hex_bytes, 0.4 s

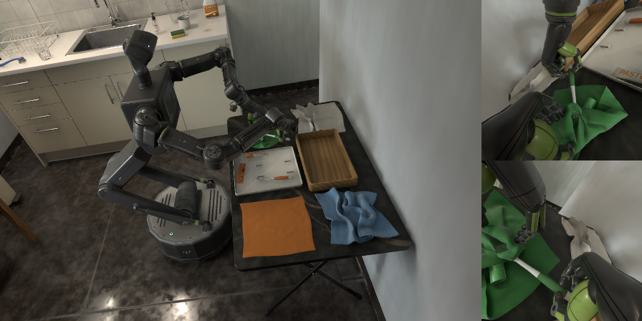R 62 1002 1243, 0 100 0, 50 0 86, 3, tips 19 31 109, 19 54 110, 6 45 62, -10 43 56, -22 42 51. L -52 988 1338, 0 100 1, -98 0 20, 44, tips 15 -17 124, 21 -77 125, 4 -77 125, -12 -77 122, -27 -78 109. Base. Camera 1029, -10 66 74, 99 15 0

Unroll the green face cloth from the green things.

800800800800800800FFF7F48027FF80080080080080080080080080080080080080C7FF80C800800800AB38017D480080084980080084A8008008498017FF84F7FF800800800
